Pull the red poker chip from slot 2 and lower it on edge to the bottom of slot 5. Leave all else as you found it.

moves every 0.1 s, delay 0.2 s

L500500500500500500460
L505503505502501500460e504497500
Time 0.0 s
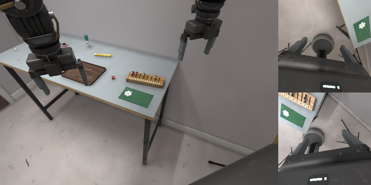C547 R557573370500600500594500535110e592486319 L444582336500600500594500535110e404508290

L513507514506504500460e510493501
L522513525511507501460e517493503
L528516533514509501460e519501508
L533519538516510500460e518513514
L534519539517510500460e516519517
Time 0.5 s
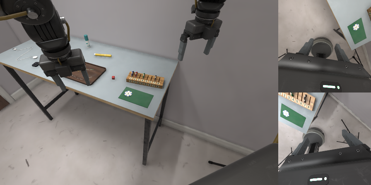C547 R557573370500600500594500535110e592486319 L451587345500599513596497527057e411507291

L534520540518510500471e518519516
L534519539518510500500
L535519539518510501500
L535518539518510501500e516530516
L535518539518510500500e516533516
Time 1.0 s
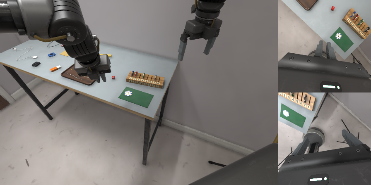C547 R557573370500600500594500535110e592486319 L469597365504591541599493508014e421516299

L535519539518510500500
L534519539518511501500
L534519538518511501500
L533520538518510500500
L530523537517510500500
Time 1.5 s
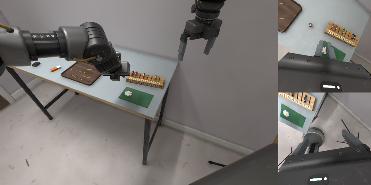C547 R557573370500600500594500535110e592486319 L487607384513576564599494487014e431533306

L524522532516509500500
L517520525513507500500e507538504
L510515516509505500500e502530502
L504509509505503500500
L501503504
